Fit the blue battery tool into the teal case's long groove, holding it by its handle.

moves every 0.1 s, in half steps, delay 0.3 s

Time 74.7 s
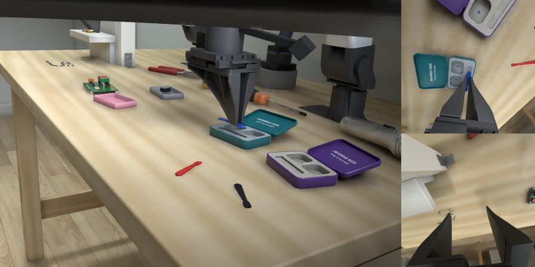C518 R428524538503600501545500411075 L514545399502600507422506438007

L502506499
L502508499
L502510499
L500510497
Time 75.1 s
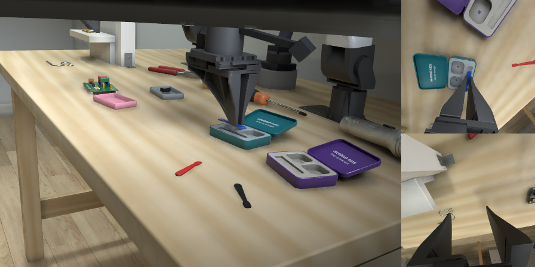C518 R428524538503600501545500411075 L514545399502600507422506438007

L500512497
L500512500
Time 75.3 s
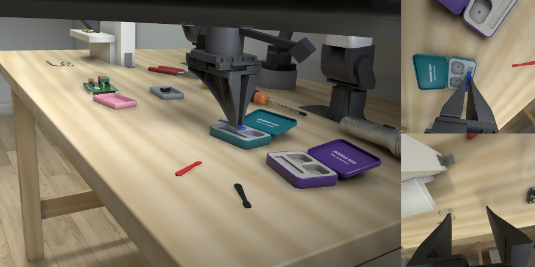C518 R428524538503600501545500411075 L514545399502600507422506438007

L500512500
L502512499
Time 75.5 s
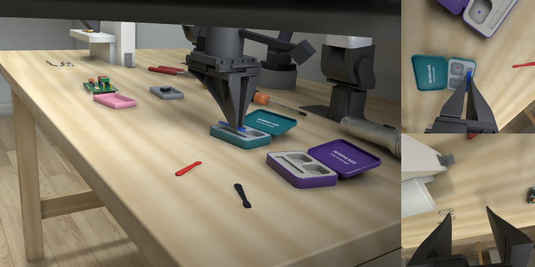C518 R428524538503600501545500411075 L514547399502600507422506438007

L502514499
L503514500500500500500
